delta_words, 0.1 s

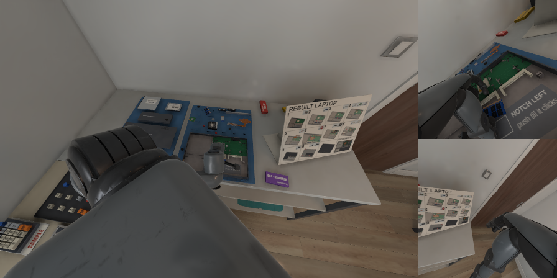R 555 231 109, 0 100 0, 74 0 68, 96, tips 17 -13 122, 29 106 123, 6 107 125, -18 107 121. L 51 638 339, 1 100 7, -14 7 -99, 32, tips 17 -13 109, 27 -79 111, 6 -44 75, -13 -40 67. Base. Head 48 55. Camera 661, 0 82 58, 100 0 0

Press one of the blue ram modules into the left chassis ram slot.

R away 1 L left 1 down 4 tipnear 1 close 7t500495499i500504499m500500498r500500498 B500500500 E500500
